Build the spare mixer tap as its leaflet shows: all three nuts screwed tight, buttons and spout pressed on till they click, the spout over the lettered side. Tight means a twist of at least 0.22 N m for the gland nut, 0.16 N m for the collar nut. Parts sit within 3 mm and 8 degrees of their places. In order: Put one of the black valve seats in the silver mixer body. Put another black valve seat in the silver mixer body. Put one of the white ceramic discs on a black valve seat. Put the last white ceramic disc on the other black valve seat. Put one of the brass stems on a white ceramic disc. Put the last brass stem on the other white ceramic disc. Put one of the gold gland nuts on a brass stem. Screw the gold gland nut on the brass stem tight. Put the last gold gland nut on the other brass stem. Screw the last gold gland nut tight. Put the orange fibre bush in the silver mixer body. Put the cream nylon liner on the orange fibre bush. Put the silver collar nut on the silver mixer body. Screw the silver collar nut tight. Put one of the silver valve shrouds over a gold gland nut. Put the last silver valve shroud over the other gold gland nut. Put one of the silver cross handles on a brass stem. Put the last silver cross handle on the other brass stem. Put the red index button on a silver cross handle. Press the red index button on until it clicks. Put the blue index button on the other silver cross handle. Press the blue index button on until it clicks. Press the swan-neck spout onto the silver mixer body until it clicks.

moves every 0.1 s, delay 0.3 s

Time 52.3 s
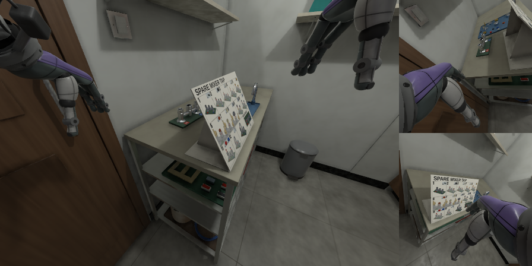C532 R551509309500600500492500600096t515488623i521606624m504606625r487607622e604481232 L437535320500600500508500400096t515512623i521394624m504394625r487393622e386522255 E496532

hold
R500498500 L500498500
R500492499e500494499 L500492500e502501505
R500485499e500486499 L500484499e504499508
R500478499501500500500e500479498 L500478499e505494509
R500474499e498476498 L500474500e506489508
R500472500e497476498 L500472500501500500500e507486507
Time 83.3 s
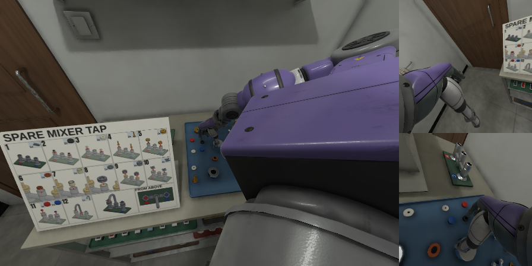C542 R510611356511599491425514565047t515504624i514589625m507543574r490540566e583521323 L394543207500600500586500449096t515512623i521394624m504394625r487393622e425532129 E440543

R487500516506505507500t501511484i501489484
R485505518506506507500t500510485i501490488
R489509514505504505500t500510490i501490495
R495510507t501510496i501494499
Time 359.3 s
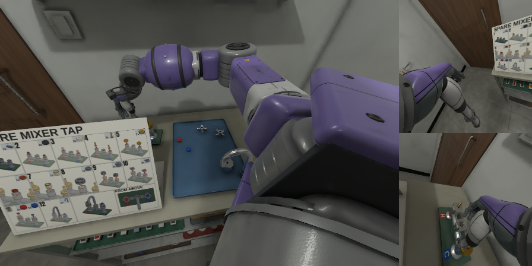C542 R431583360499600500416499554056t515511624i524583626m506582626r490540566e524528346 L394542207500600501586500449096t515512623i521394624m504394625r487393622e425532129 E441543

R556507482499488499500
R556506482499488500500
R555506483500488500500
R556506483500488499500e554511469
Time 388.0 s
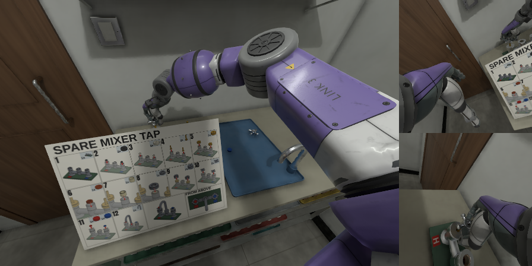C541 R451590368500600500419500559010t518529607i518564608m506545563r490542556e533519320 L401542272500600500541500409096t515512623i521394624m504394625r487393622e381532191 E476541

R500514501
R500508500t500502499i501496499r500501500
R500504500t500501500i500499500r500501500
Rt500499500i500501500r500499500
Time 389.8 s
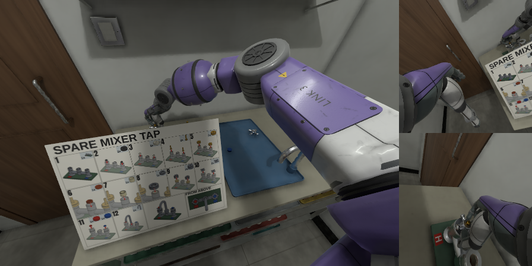C541 R451597368500600500419500559017t517524606i517569608m506543573r490540565e532523320 L401542272500600500541500409096t515512623i521394624m504394625r487393622e381532191 E476541

hold
R501487500
R505474501500501500500t500499501i500501500e507482498
R521469503500505500500e521477499
R540475506500509500500t500499500e538483501
R553483508500512500500e549490501
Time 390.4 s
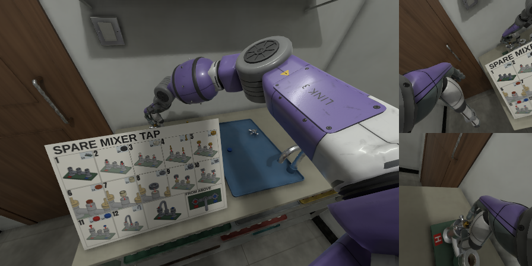C541 R451593368500600500420500559017t517524606i517569608m506544574r490540566e532522320 L401542272500600500541500409096t515512623i521394624m504394625r487393622e381532191 E476541

R556489509500513500500
R556493509499513500500e547497496
R557494509499513499500e547503494
R557497508499512499500e543502492
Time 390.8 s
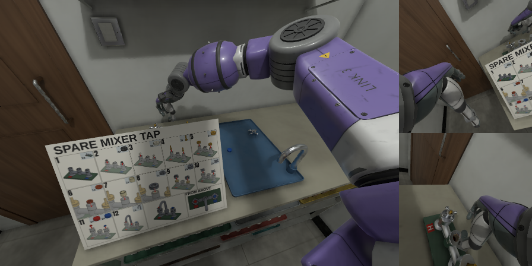C541 R467584371500600501428499569019t517523606i517570608m506544574r490540566e546515320 L401543272500600500541500409096t515512623i521394624m504394625r487393622e381532191 E476541

R556500508500511500500e541504490
R555500509500510500500e542509488
R556506508499511499500
R557506509500511499500
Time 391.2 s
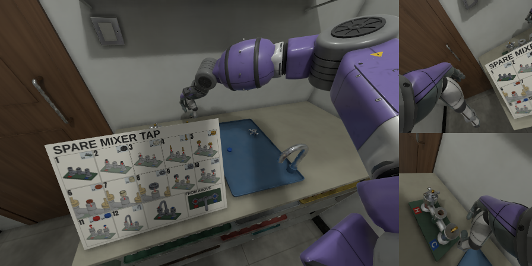C541 R491582374500600500442500581019t517523606i517570608m506544574r490540566e565515317 L401542272500600500541500409096t515512623i521394624m504394625r487393622e381532191 E476541

R556510509500511499500
R555512509500511500500
R555515509500512500500
R554517508500512500500
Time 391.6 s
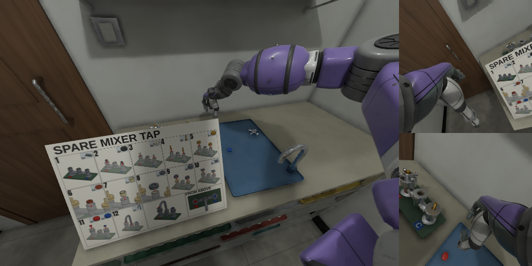C541 R514584378500600500455500589019t517523606i517570608m506544574r490540566e582518312 L401543272500600500541500409096t515512623i521394624m504394625r487393622e381532191 E476541

R554519508500512500500
R553521508500511500500
R552522508500512499500
R552524508500514499500
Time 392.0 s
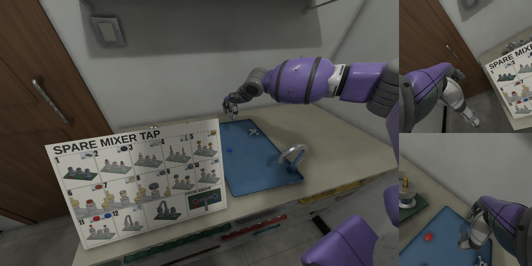C541 R537590381500600500471500596019t517523606i517570608m506544574r490540566e593524306 L401543272500600500541500409096t515512623i521394624m504394625r487393622e381532191 E476541

R550525508500514500500
R547528508500512500500
R542530507500509500500
R526526504500506500500
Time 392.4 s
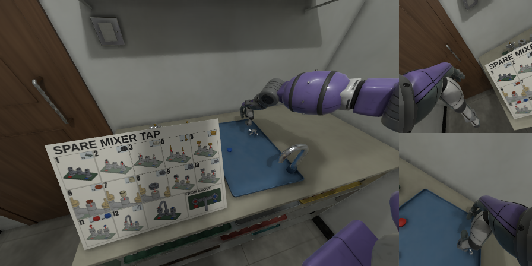C541 R558600385500600500488500599019t517523606i517570608m506544574r490540566e600529301 L401542272500600500541500409096t515512623i521394624m504394625r487393622e381532191 E476541

R513521502
R502511501501501499500
R500505500
R500501500
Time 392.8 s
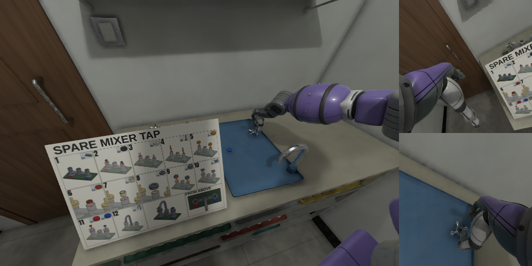C541 R572611387500600499500501600019t517523606i517570608m506544574r490540566e601533299 L401542272500600500541500409096t515512623i521394624m504394625r487393622e381532191 E476541

hold
hold
hold
R500507498500501500500
R500513497
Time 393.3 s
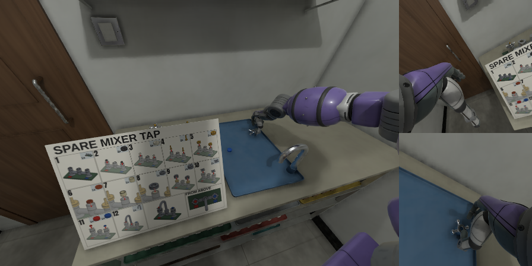C541 R573613387501600500501500600019t517523606i517570608m506544574r490540566e601534300 L401542272500600500541500409096t515512623i521394624m504394625r487393622e381532191 E476541

R500516498500501501500
R500514499
R501512500
R500508500
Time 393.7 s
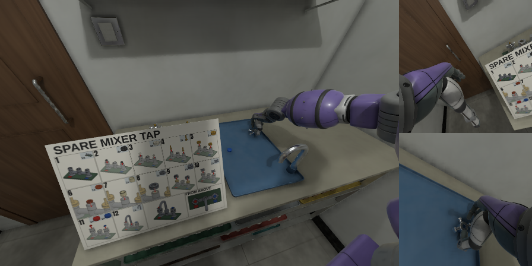C541 R573616387500600500501500600019t517523606i517570608m506544574r490540566e600535300 L401543272500600500541500409096t515512623i521394624m504394625r487393622e381532191 E476541

R500504500
hold
hold
Rt500503500i500497500
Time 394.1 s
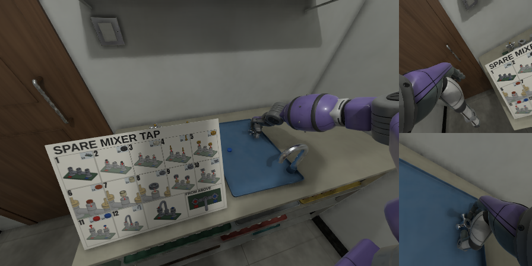C541 R573621386500600500502500600019t517523606i517570608m506544574r490540566e599537301 L401543272500600500541500409096t515512623i521394624m504394625r487393622e381532191 E476541

Rt501505500i501495500
Ri501495500
Rt500503500i500495500
Ri500495500
Rt499497500i500499499
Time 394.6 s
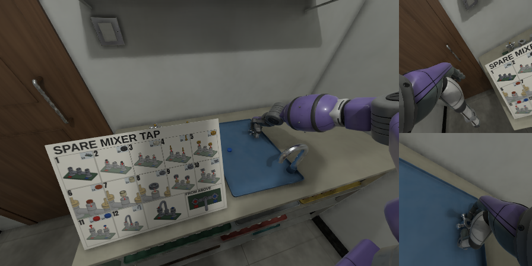C541 R573621386500600500502500600014t517527606i517567608m506544574r490540566e599537301 L401543272500600500541500409096t515512623i521394624m504394625r487393622e381532191 E476541

Rt500500499i501498498m500500499r500500499
Rt501503499i501496498m500500497r500500497
Rt500504499
Rt500504499i500495499m500500497r500500497
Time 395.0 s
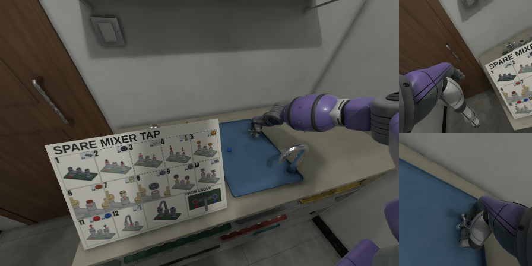C541 R573621386500600500502500600013t517526606i518564608m506544574r490540566e599537301 L401543272500600500541500409096t515512623i521394624m504394625r487393622e381532191 E476541

Rt500504499m500500497r500500497
Rm500500497
Ri501494498m500500497r500500497
Rm500500497
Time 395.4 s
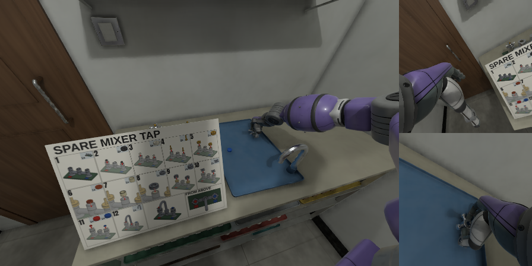C541 R573621386500600500502500600010t517528606i518563608m506544571r490540562e599537301 L401543272500600500541500409096t515512623i521394624m504394625r487393622e381532191 E476541

R500497500m500500497r500501497
R498491500
R491481499500498500500m500500497r500501498
R481473498500495500500
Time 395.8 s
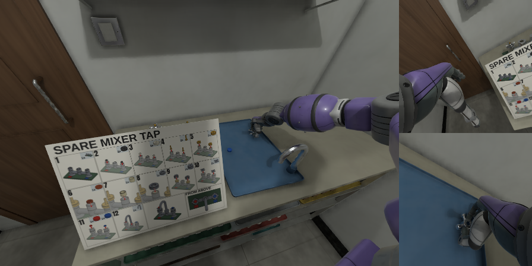C541 R573621386500600500502500600010t518529607i518563608m506544566r490540559e599537301 L401543272500600500541500409096t515512623i521394624m504394625r487393622e381532191 E476541

R471472496500492500500
R462474495500490500500m500501499r500502499
R456477494500486500500
R454479493499483500500e492489507
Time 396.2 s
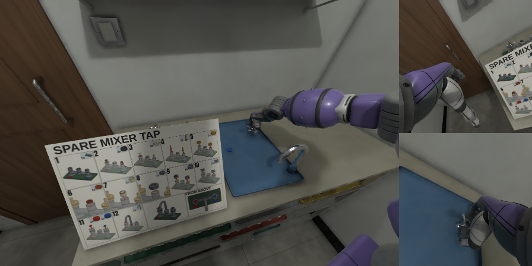C541 R568613386500600500498500600010t518529607i518563608m506544563r490541557e601535300 L401542272500600500541500409096t515512623i521394624m504394625r487393622e381532191 E476541

R450479493499481500500
R448479493500482500500
R446480492500482500500
R445479492500484501500
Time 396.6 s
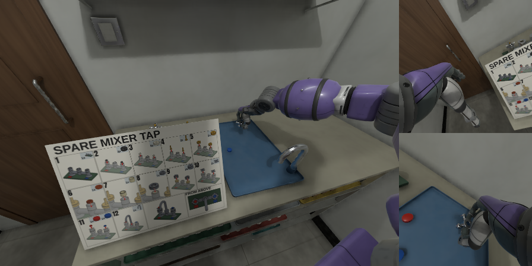C541 R550603383500600500477500597010t518529607i518563608m506545563r490543556e599532302 L401543272500600500541500409096t515512623i521394624m504394625r487393622e381532191 E476541

R445481492499484500500e477491516
R447482492500484500500e475489516
R447482493500483500500e475490514
R448482493500482501500e472493515
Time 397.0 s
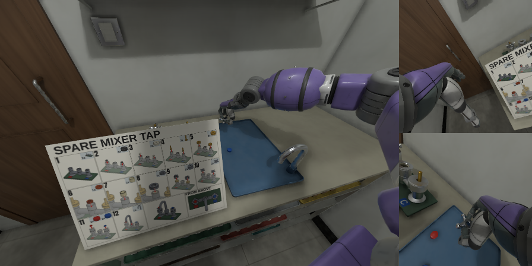C541 R528595380500600500454500589010t518529607i518563608m506545563r490543556e592529307 L401543272500600500541500409096t515512623i521394624m504394625r487393622e381532191 E476541

R451485493500481501500e473495513
R455488493500482500500
R456491493500485500500
R457495494500490500500
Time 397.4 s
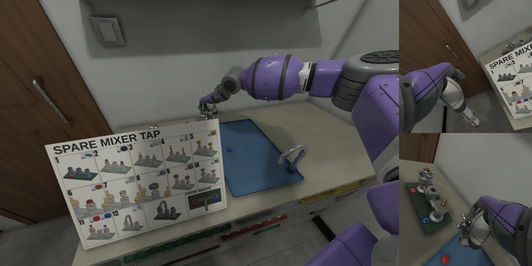C541 R506588377500600500433500574010t518529607i518563608m506545563r490543556e581525313 L401542272500600500541500409096t515512623i521394624m504394625r487393622e381532191 E476541

R470504496500494500500
R484511497500496500500t498503498i501494497
R496510500500498501500
R499504500
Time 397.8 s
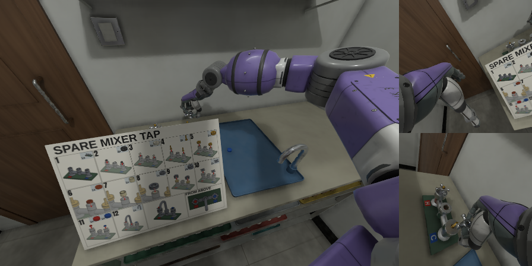C541 R487586374501600500420501560010t518529607i518563608m506545563r490543556e568525319 L401543272500600500541500409096t515512623i521394624m504394625r487393622e381532191 E476541

R500501500
hold
hold
hold
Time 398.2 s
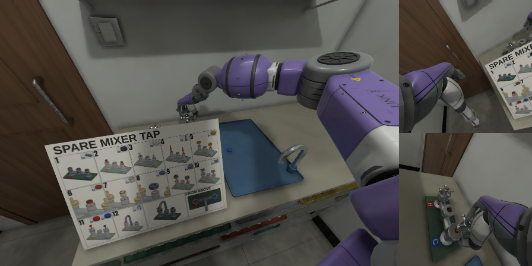C541 R486588374500600500419500558010t516529607i518563608m506545563r490543556e566526319 L401542272500600500541500409096t515512623i521394624m504394625r487393622e381532191 E476541

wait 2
R500501499
R500502498500499500500
R500505498
R500506499
R500509500e497500501
R500511500
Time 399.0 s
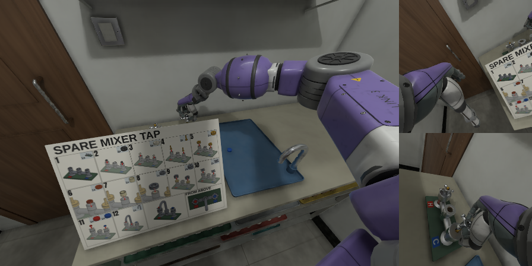C541 R486589373500600500418500558010t516529607i518563608m506545563r490543556e567527319 L401543272500600500541500409096t515512623i521394624m504394625r487393622e381532191 E476541

R500513500
R500515500
R500512500
R500507500t500502499i501495498
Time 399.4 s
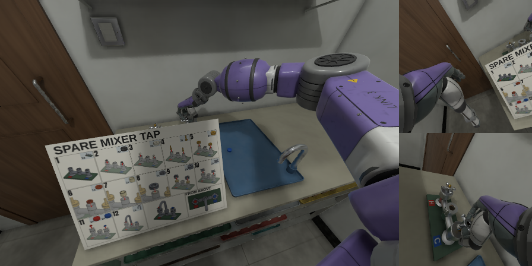C541 R486593373500600500418500558010t516529607i518563608m506545563r490543556e566528319 L401543272500600500541500409096t515512623i521394624m504394625r487393622e381532191 E476541

Rt500501499i500498499
R500501500t500499500i500501500
Rt500498500i500501500
Rt500498500i500502500
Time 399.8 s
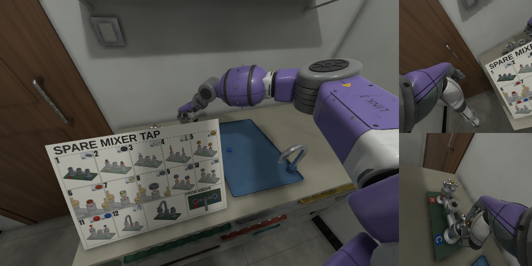C541 R486597373500600500418500558010t516529607i518563608m506545563r490543556e565530320 L401543272500600500541500409096t515512623i521394624m504394625r487393622e381532191 E476541

Rt500497500i500502500
Rt499496500i499505500m500500502r500499502
Rt500497499m500499506r500499505
Rt501499499i500502499m500498507r500499505
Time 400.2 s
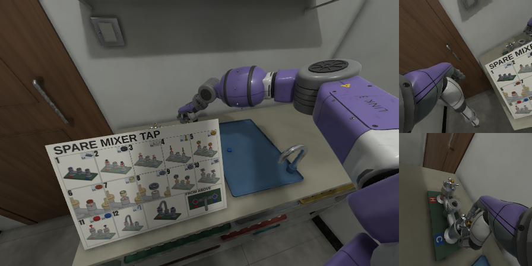C541 R486598373500600500418500558013t516527607i517565609m506545563r490543556e565530320 L401543272500600500541500409096t515512623i521394624m504394625r487393622e381532191 E476541

Rm500499507r500499505
Rt500501500m500500505r500499505
R500498500m500501504r500499504
R500497500r500499503
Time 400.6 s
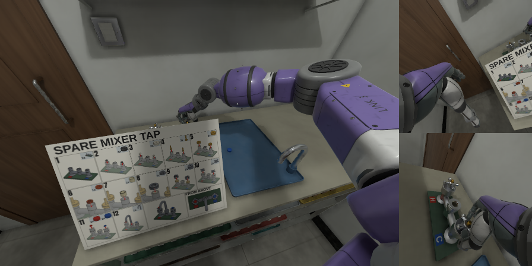C541 R486598373500600500418500558018t516524606i517570608m506543568r490542560e565530320 L401543272500600500541500409096t515512623i521394624m504394625r487393622e381532191 E476541

hold
R500499500
R500499500
hold
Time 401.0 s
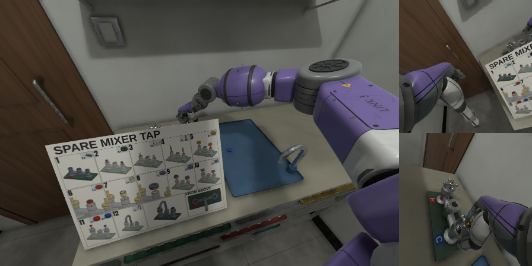C541 R486597373500600500418500558017t517524606i517569608m506544574r490541565e566530320 L401543272500600500541500409096t515512623i521394624m504394625r487393622e381532191 E476541

hold
hold
R501487500500501500500
R506475500500502500500
R523477499500506500500
